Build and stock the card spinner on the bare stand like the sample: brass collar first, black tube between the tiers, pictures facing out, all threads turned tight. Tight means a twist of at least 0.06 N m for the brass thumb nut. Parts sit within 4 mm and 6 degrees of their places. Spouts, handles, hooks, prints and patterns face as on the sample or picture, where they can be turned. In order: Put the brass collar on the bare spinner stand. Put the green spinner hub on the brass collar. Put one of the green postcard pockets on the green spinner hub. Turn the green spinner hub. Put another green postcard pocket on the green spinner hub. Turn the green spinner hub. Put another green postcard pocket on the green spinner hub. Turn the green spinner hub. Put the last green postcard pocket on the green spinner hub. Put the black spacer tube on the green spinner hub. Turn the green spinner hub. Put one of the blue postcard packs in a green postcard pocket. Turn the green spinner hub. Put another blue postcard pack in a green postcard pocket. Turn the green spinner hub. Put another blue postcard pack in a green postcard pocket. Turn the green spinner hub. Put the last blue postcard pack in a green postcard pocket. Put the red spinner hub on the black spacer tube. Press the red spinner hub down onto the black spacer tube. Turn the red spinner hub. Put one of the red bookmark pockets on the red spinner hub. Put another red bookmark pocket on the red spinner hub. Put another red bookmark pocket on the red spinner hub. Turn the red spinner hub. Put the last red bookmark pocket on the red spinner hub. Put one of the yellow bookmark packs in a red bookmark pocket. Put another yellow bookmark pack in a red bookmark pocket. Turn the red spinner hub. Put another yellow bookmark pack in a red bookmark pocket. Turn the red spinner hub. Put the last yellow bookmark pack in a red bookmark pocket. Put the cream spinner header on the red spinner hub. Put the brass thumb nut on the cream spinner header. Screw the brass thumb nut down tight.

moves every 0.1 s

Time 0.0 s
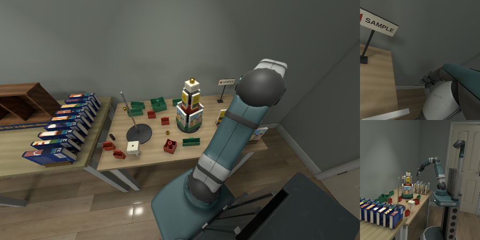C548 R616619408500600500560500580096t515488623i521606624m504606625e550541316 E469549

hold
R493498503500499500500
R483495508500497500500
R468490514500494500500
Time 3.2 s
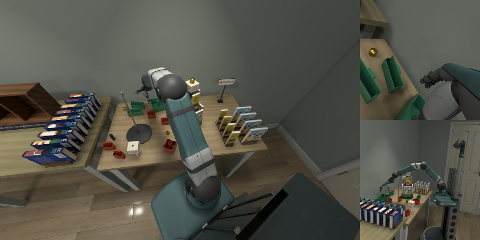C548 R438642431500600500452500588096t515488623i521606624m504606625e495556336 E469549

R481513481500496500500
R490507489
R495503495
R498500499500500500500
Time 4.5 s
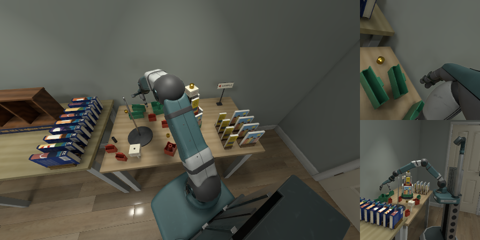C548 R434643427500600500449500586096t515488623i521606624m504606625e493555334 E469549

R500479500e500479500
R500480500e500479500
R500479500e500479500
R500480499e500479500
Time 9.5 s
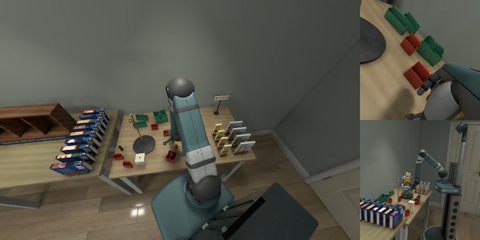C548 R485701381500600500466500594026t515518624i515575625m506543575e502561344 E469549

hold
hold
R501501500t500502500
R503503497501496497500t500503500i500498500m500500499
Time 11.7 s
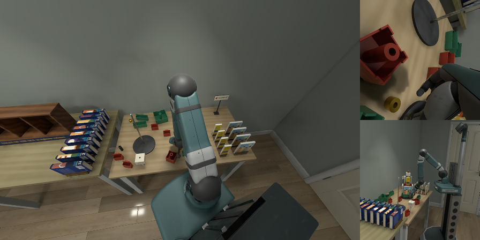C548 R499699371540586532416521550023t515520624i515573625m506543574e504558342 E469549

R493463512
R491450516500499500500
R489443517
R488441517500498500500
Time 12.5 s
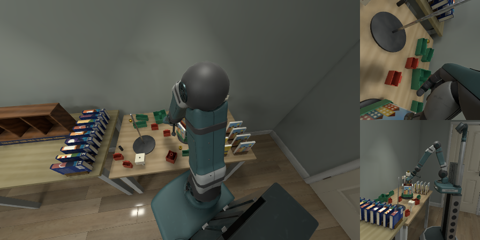C548 R490656384539586534414520546023t515520624i515573625m506543574e515534305 E469549

R495469508
R497481505
R499491503
R500497501
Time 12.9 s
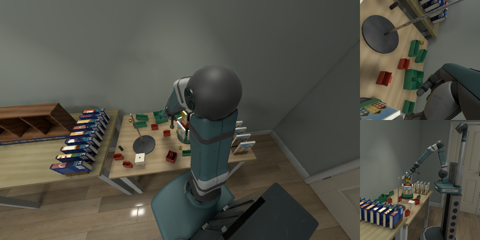C548 R488647386538586534414520546023t515520624i515573625m506543574e517532299 E469549

hold
hold
B500500502
B500500507
B500500515
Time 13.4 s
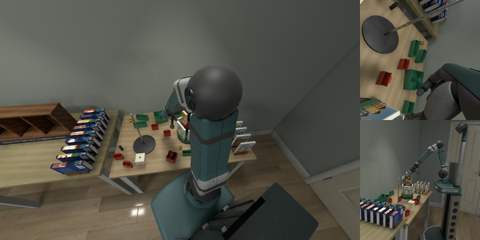C548 R489647386538586534414520546023t515520624i515573625m506543574e517532299 E469549

B500500523
R499500500 B500500530
B500500538
B500500545
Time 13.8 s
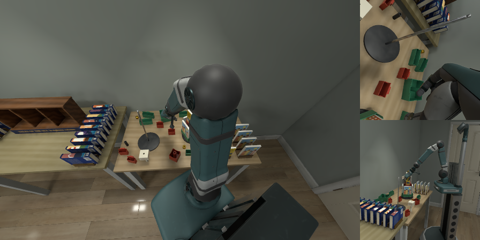C548 R488647386538586534414520546023t515520624i515573625m506543574e517532299 E469549

R500500500500499500500 B500500552
B500500557
B500500564
R500500500500500500500 B500500569
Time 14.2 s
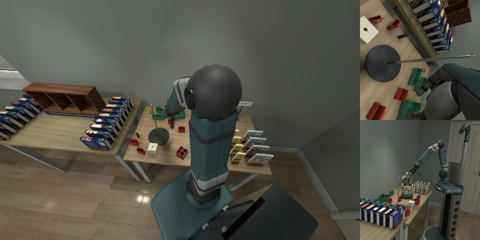C548 R488647386538586534413521546023t515520624i515573625m506543574e517532299 E469549

B500500573
B500500577
R499500500 B500500580
B500500583
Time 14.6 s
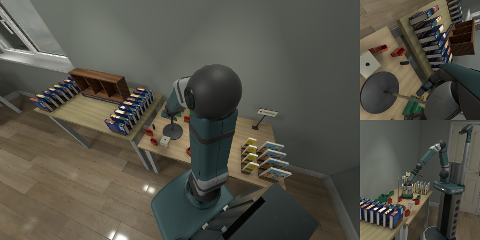C548 R488647386538586534413521546023t515520624i515573625m506543574e517532299 E469549

B500500585
B500500587
R500499499 B500500587
B500500586
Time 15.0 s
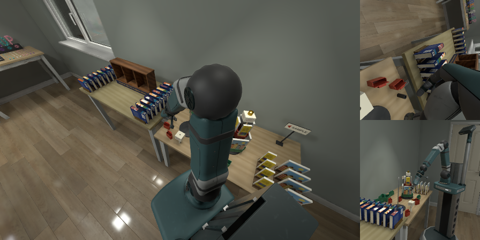C548 R488647386538586534413521545023t515520624i515573625m506543574e517532299 E469549

B500500586
B500500585
B500500582
B500500578
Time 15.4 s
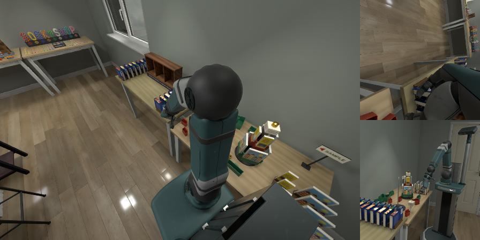C548 R488647386538586534413521545023t515520624i515573625m506543574e517532299 E469549

B500500574
B500500570
R500500500 B500500565
B500500559
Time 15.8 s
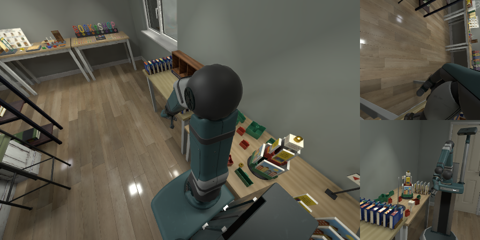C548 R488647386538586534413521545023t515520624i515573625m506543574e517532299 E469549

B500500553
B500500547
R500500500 B500500540
B500500533
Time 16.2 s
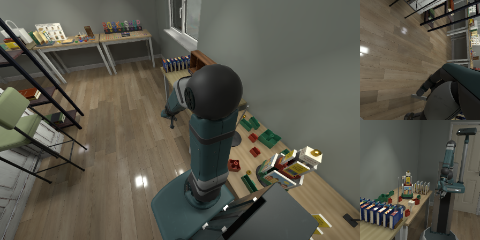C548 R488647386538586534413521546023t515520624i515573625m506543574e517532299 E469549

B500500525
R501500501 B500500517
B500500509
B503500501
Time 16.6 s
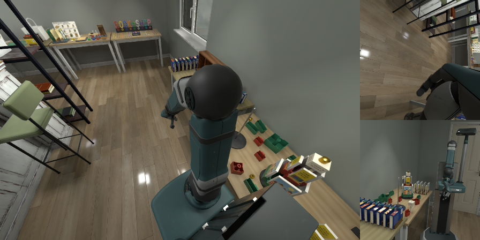C548 R489647386539586534413521546023t515520624i515573625m506543574e517532299 E469549

B510500494
B522500488
B534499482
B544499477
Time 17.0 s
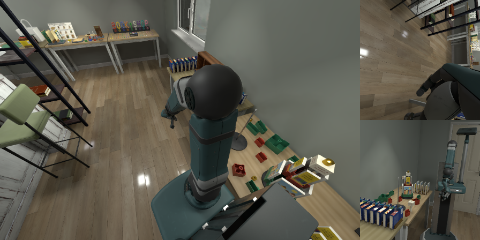C548 R488647386538586535413520546023t515520624i515573625m506543574e517532300 E469549

R500501501 B552499473
B559498471
B564498467
B568498466
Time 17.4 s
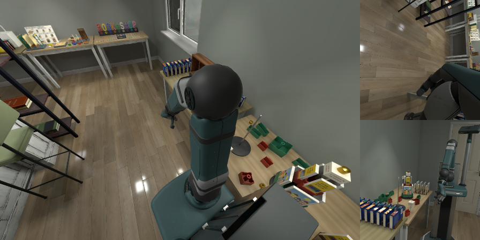C548 R489647386539586534413521546023t515520624i515573625m506543574e517532299 E469549

R501500501 B569498466
B567498465
R501500500 B563498468
B558498471
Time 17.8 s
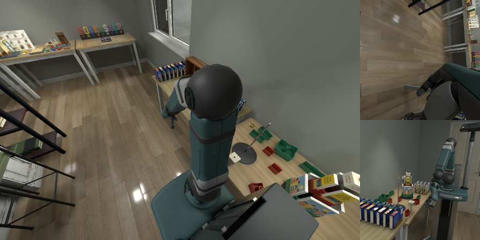C548 R489647386539586534414521546023t515520624i515573625m506543574e518532299 E469549

B551498475
B542499479
B531499485
R500499498 B519499491
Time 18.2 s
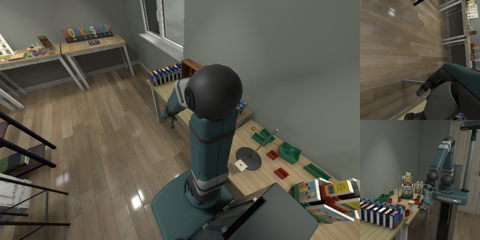C548 R489647386539586534414521546023t515520624i515573625m506543574e518532299 E469549

B508500496
B502500494
B499500484
B499500472
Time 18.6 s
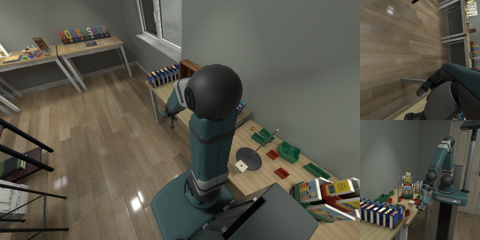C548 R488647386539586534413521546023t515520624i515573625m506543574e517532300 E469549

R501500501 B500500461
B501500451
B500500442
B500500435
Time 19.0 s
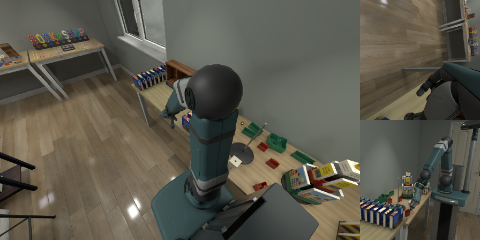C548 R489647386539586534414521546023t515520624i515573625m506543574e518532299 E469549

R501500500500501500500 B500500428
B500500423
B500500420
R501500500500500500500 B500500419
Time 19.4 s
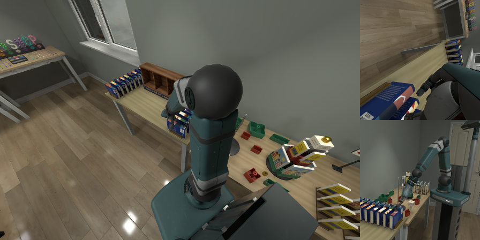C548 R489647386539586534414521546023t515520624i515573625m506543574e517532299 E469549

B500500418
B500500419
B500499423
B500499428
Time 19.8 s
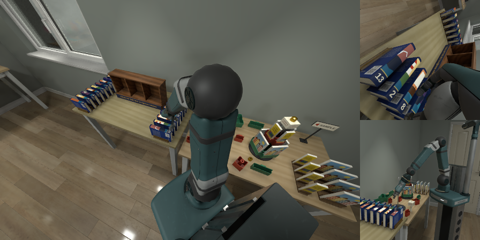C548 R489647386539586534414521546023t515520624i515573625m506543574e517532299 E469549

B500499433
B500499441
R500500500 B499499449
B499499460
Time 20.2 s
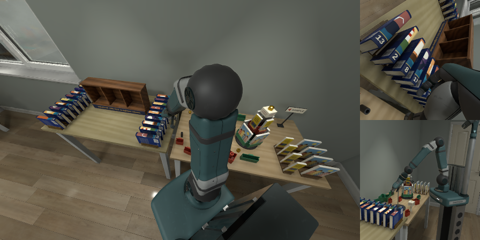C548 R489647386539586534414521546023t515520624i515573625m506543574e517532299 E469549

B500499469
R499499500 B500499481
R499500500
R499500499
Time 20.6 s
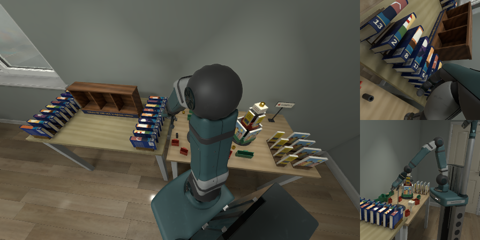C548 R489647386539586534414521546023t515520624i515573625m506543574e517532299 E469549

hold
hold
hold
hold
B500500500 E491500
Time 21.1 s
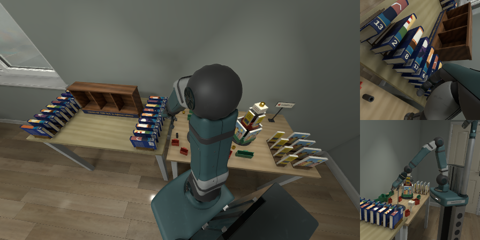C548 R488647386538586534414520546023t515520624i515573625m506543574e517532299 E469549

E467502
E435504
E407505
E396506
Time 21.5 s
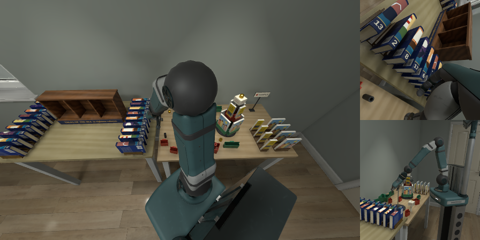C549 R457647380531586541406520527023t515520624i515573625m506543574e503532301 E457549

E407505
E437503
hold
hold
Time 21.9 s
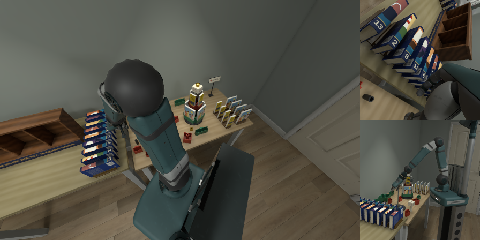C550 R414646358516586549402520496023t515520624i515573625m506543574e482532298 E438550

hold
hold
hold
hold
R502489506499503501500
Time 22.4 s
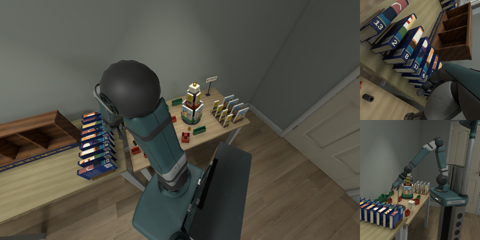C550 R412646357515586549402521495023t515520624i515573625m506543574e481532298 E438550

R506477513498507501500
R513463521497512503500
R521454527497516504500
R530449530497519504500
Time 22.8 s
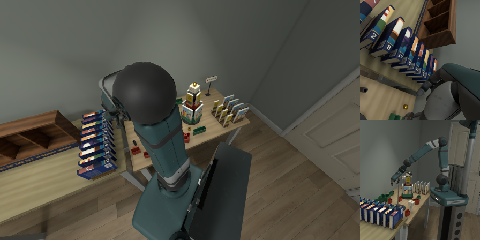C550 R418630366520589542402516513023t515520624i515573625m506543574e489530293 E438550

R539451530496521504500
R547458529496524505500
R554466528496527506500
R560477527496529507500
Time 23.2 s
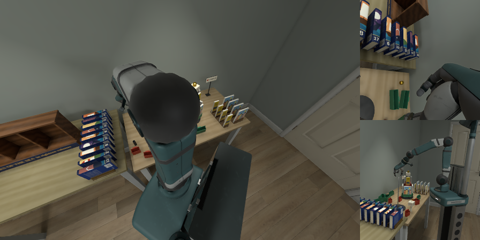C550 R437614376524593528412510546023t515520624i515573625m506543574e497530284 E438550

R562488525496530507500
R563501523496530507500
R563512522497530508500
R563522521498530508500
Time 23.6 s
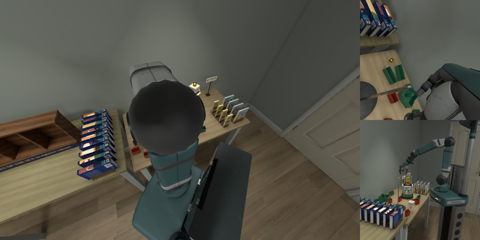C550 R461615385522597512438504578023t515520624i515573625m506543574e498530280 E438550

R562530520499529508500
R561537517499528508500
R560542515499528508500
R558546512500527508500
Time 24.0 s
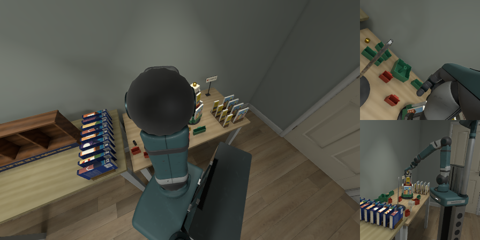C550 R484630391512599503474501597023t515520624i515573625m506543574e496530287 E438550

R556549510501526507500
R553550507501525507500
R551552505501524507500
R549555505502523507500
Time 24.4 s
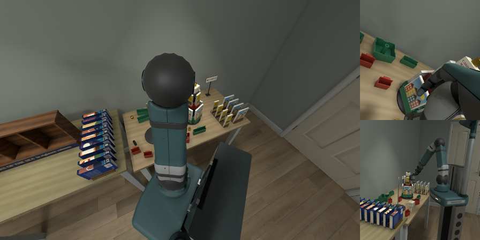C550 R503651395501600501509499600023t515520624i515573625m506543574e497532305 E438550

R546557505502522507500
R543559505502521508500
R539560506503520507500
R535561508503518507500
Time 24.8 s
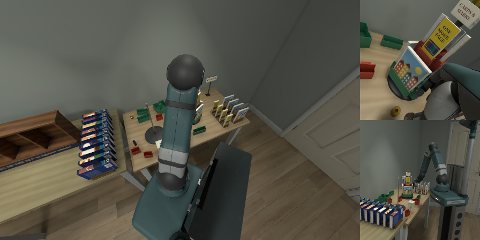C550 R519675398490599505538499593023t515520624i515573625m506543574e506541328 E438550

R531561509503517507500
R525557509503513506500
R519549508503510504500
R513536506502507503500
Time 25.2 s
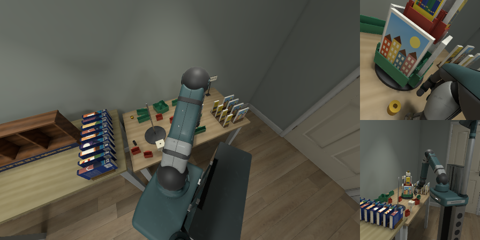C550 R527697402484598510554500584023t515520624i515573625m506543574e516559347 E438550

R508524503501504502500
R504512501
R501504500501501500500
hold
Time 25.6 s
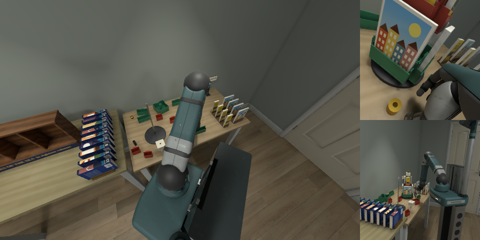C550 R529701403483598512556500583023t515520624i515573625m506543574e518565352 E438550

R500500499500500500500
R499501500
R494506504500498500500
R487512508500496500500
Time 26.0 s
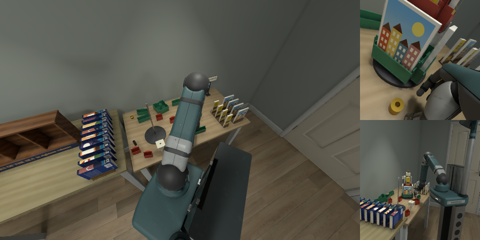C550 R527703404483598511555500584023t515520624i515573625m506543574e518566353 E438550

R484518509500496500500
R486521508500496500500
R491520505
R496516502
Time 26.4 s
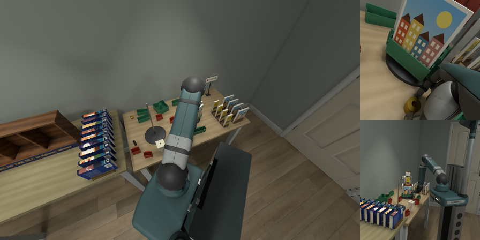C550 R522711407482598510551500586023t515520624i515573625m506543574e516573358 E438550

R499509500
hold
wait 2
Rt500505500i500496500
hold
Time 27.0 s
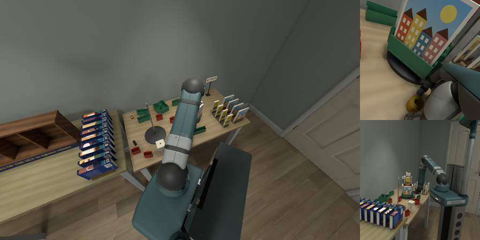C550 R522712407482598511551500586022t515521624i515572625m506543574e516575359 E438550

Ri500496500
Rt500504500i500496500
Ri500496500
Rt500504500i500496500
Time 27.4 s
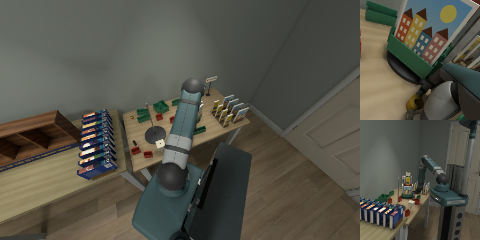C550 R522712407482598511551500586014t515526624i516567625m506543574e516575359 E438550

Rt500504500i500496500
Rt500500499i500499500
Rt500505498i500494498m500500499
Rt501512497i502488496m500500497
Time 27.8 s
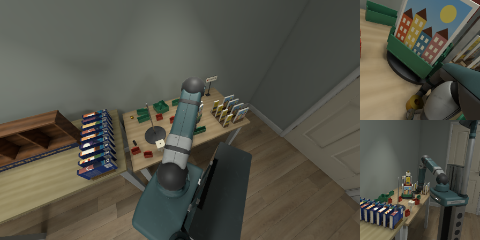C550 R522712407482598511551500586011t515528624i515565625m506543574e516575359 E438550

Rt501515496i502486495
Ri502487496m500500497
R500496500t501515496m500500497
R500490500m500500497
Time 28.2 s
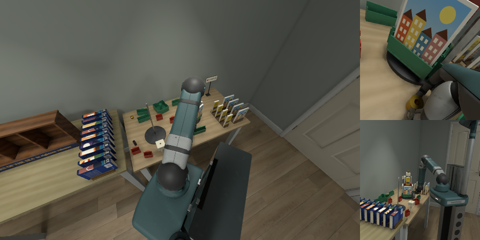C550 R522711407482598511551500586010t515528624i516564625m506544570e516575359 E438550

R496478498500499500500m500500497
R490465493500498500500
R481454489500496500500t502514496m500500497
R473449487500495500500
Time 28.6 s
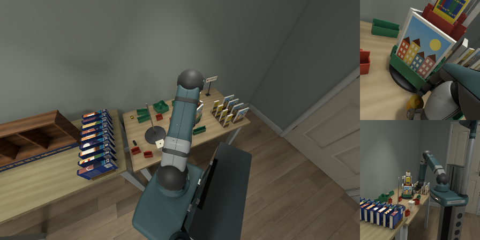C550 R517696404482598510548499588010t515529624i516564625m506544566e512562352 E438550

R469446491499493500500m500500497
R467445498499492500500
R466444505500492500500
R467445512500492501500m500501498
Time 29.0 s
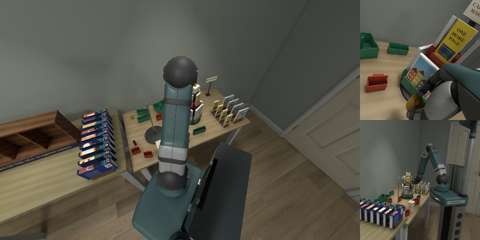C550 R504673403481598508538499593010t515529624i516564625m506544564e503545335 E438550

R467445516499492501500
R467446518499492500500
R466446518500492500500
R465446516500492500500
